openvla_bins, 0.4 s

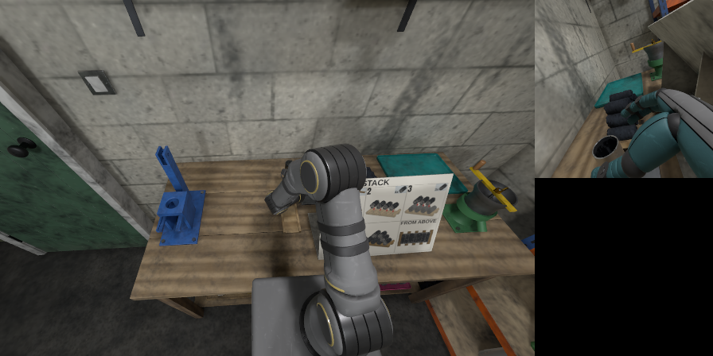R 174 -1 785, 21 -43 88, 97 15 -16, 68, tips 13 -1 104, 18 80 105, 3 80 105. Base. Head -3 50. Camera 761, 0 -64 -77

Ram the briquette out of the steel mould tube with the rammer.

142 129 157 150 105 105 217 128 128 128 128 128 128 128 128 128 128 128 128 128 128
